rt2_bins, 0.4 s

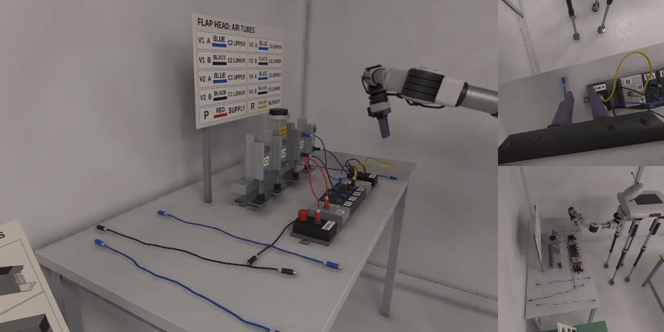R 698 -177 1047, -29 1 -96, 2 100 0, 29. Base. Camera 469 1195 1300, 50 -82 -28, -85 -52 1

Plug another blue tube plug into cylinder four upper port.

0 127 82 69 130 179 127 189 128 128 128
